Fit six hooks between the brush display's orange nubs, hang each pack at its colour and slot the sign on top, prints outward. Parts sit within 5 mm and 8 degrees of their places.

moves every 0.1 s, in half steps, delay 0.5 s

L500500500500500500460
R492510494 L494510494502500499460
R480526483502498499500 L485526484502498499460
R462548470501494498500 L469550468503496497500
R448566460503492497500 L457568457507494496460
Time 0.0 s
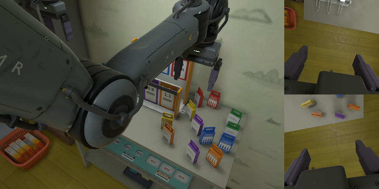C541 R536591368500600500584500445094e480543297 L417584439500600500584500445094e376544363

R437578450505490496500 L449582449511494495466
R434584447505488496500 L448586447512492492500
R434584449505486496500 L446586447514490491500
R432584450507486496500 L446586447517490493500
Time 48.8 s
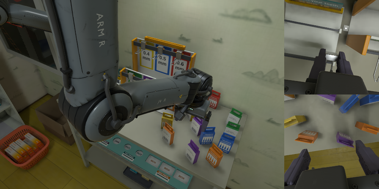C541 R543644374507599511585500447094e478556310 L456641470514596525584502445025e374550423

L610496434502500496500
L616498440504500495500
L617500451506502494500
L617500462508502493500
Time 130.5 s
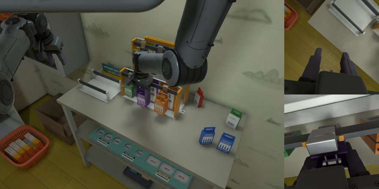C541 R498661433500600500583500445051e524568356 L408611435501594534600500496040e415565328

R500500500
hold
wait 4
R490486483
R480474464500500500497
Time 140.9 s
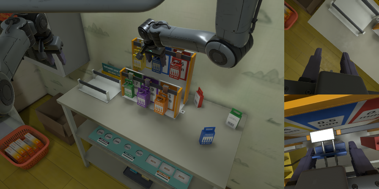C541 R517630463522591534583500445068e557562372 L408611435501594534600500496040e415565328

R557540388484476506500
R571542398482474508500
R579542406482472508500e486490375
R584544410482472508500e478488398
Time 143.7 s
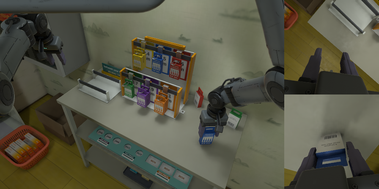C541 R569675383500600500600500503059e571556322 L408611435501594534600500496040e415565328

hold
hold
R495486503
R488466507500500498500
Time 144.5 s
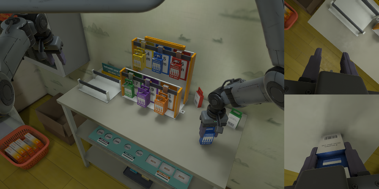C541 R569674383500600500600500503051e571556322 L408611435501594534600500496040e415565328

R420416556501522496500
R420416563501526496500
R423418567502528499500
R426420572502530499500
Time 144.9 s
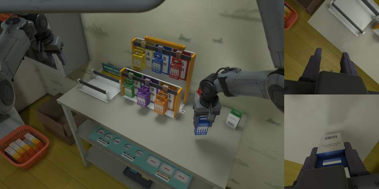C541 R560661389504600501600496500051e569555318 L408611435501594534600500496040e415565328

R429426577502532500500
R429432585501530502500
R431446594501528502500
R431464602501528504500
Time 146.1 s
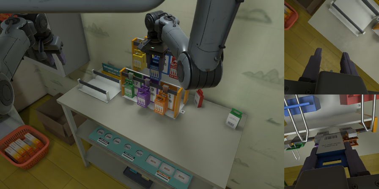C541 R512625443502600500584498446051e533569354 L408611435501594534600500496040e415565328

R501500502
R507500512
R516500520
R520504528
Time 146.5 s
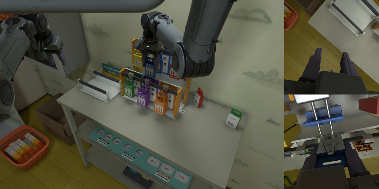C541 R508628450500600500583500445051e531568364 L408611435501594534600500496040e415565328

R519506530
R518506525
R514504518502500500500
R506504510
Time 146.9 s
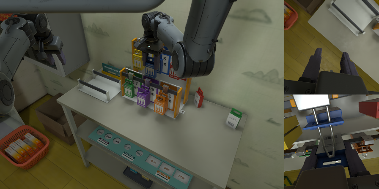C541 R510628452500600500584500445051e531567364 L408611435501594534600500496040e415565328

hold
R501500502
R502500500
hold
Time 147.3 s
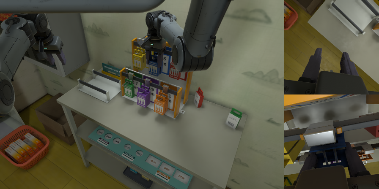C541 R514629457500600500584500445051e532566370 L408611435501594534600500496040e415565328

hold
R500500500500500500517
hold
hold
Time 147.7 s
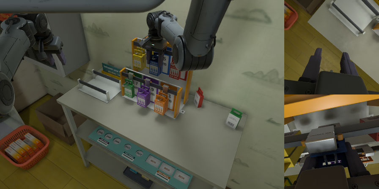C541 R514630458500600501584500445051e532566371 L408611435501594534600500496040e415565328

hold
hold
hold
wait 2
R487486484
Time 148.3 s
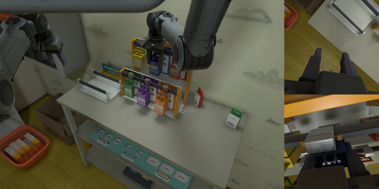C541 R514630458500600501584500445055e532566371 L408611435501594534600500496040e415565328

R478474466500498500497
R478474447498490500500
R489478435498480500500
R514492421500464502500
R539510411500448502497
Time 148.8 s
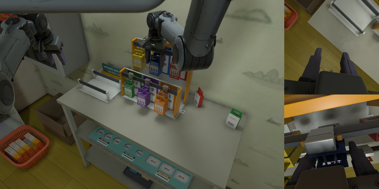C541 R514630458500600501584500445068e532566371 L408611435501594534600500496040e415565328

R558522416498438500500
R569528429498434500500
R576530443500430502500
R580532452500428502500e505498479
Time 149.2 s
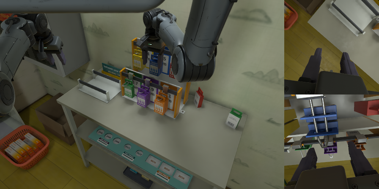C541 R511624446500600501589500455065e530568360 L408611435501594534600500496040e415565328

R581530465500426500500
R583528473500426500500
R582530477500426500500
R583530482500424500500
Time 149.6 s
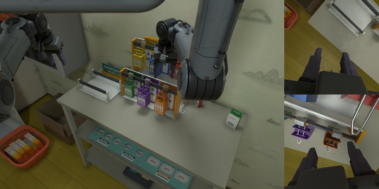C541 R524629428499600500600501502062e531569343 L408611435501594534600500496040e415565328

R586528486500426500500
R585528490500426500500
R586528493500426500500
R588528493502426500500
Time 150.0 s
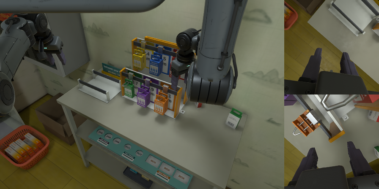C541 R543636420498600500583501556062e535568340 L408611435501594534600500496040e415565328

R590528494501426502500e591460508
R591530490500428500500
R593530490502430500500
R597532485502432500500
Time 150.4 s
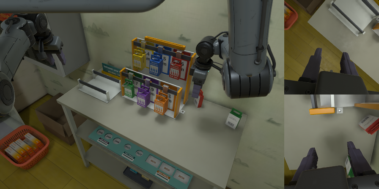C541 R562642417499600499538501593062e556566341 L408611435501594534600500496040e415565328

R598534477502436499500
R594534472502442499500
R577528474502458499500
R554520481500474498500
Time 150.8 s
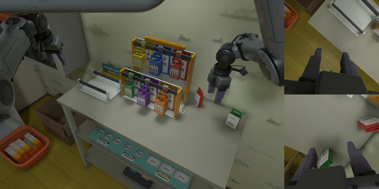C541 R582649415499600499482501598062e577557343 L408611435501594534600500496040e415565328

R525510490500488500500
R507502498
hold
hold
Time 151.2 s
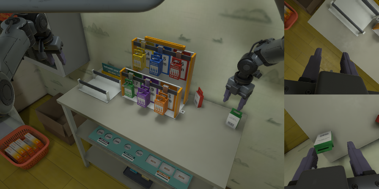C541 R603657410500600500440500580062e590548347 L408611435501594534600500496040e415565328

hold
hold
R498502500
hold
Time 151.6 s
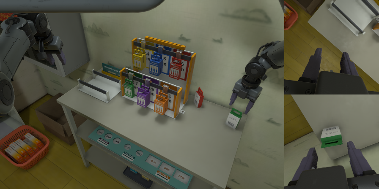C541 R608658408500600500434500575062e592546349 L408611435501594534600500496040e415565328

R498500500
hold
R500500500
hold
R500510500500498500500
R500524500
R500542502500498500500
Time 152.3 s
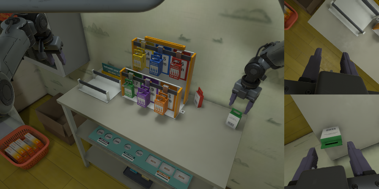C541 R608659408500600500434500575062e592546349 L408611435501594534600500496040e415565328

R500558502
R500558502500498500497
R500546502
R500530500500500498500
R500512498500500498496
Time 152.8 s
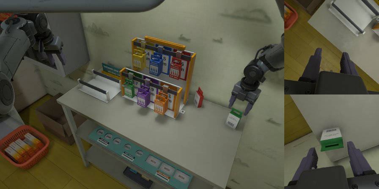C541 R608662408500600500433500574062e591547350 L408611435501594534600500496040e415565328

hold
R502500500500500500497
R500500500
R498500500500500500497
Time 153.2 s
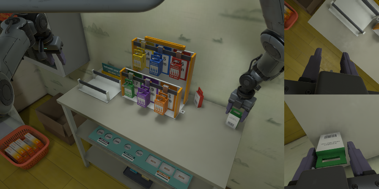C541 R608674409500600500432500574059e585551360 L408611435501594534600500496040e415565328

hold
R500500500500500500497
hold
hold
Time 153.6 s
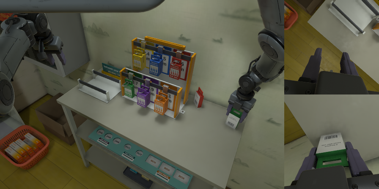C541 R608675409500600500432500574055e584551361 L408611435501594534600500496040e415565328

hold
R494480499
R484460498498502501500e516494452
R459446492497512503500
R426440490497524505500
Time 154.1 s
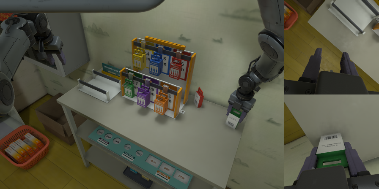C541 R608675408500600500432500574051e584551361 L408611435501594534600500496040e415565328

R407440485495538505500
R398444487495548505500
R394452486493554502500e454526451
R394458486493560502500
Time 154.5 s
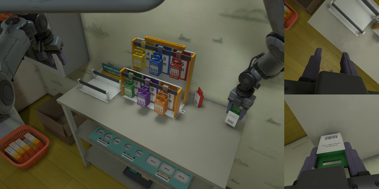C541 R605669408500600499434500575051e586551355 L408611435502594534600500496040e415565328

R394462486493562502500
R398464487494564500500
R399468491494566499500e412538480
R397472491492568498500e398538487
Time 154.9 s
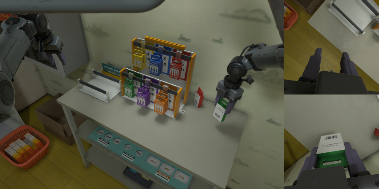C541 R585655405496600497459501591051e585552341 L408611435501594534600500496040e415565328

R399476493492568498500e393532492
R400478496494566499500e375526487
R400482497495568497500e367516479
R400484497493568496500e402502471
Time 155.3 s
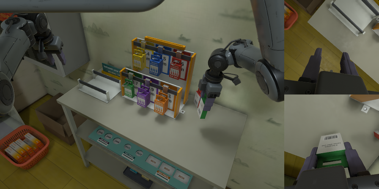C541 R562647402494600495506505600051e571559332 L408611435501594534600500496040e415565328

R402486502495566497500e457492473
R405490509495566495500e497494481
R403498515495566495500e515500498
R400504520497566495500e523506516
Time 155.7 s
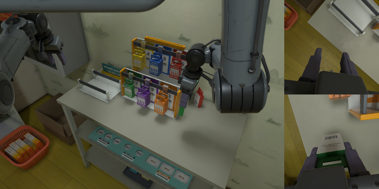C541 R540641401492600494555509583051e547566329 L408611435501594534600500496040e415565328

R402510529499566496500e523512539
R406518538499564496500e513514557
R411528552499562496500
R417534562500560494500
